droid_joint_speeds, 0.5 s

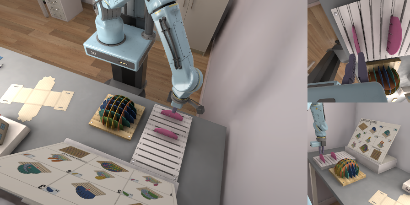R joints -50 49 7 89 -21 50 138, 392 472 876, 0 0 -100, 100 0 0, 8. Torso joints 531. Camera 779 448 1447, -56 -10 -82, -33 94 11

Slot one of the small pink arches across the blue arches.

[-0.01, 0.04, -0.01, 0.02, 0.02, -0.07, 0.03, 0.88, 0.000]
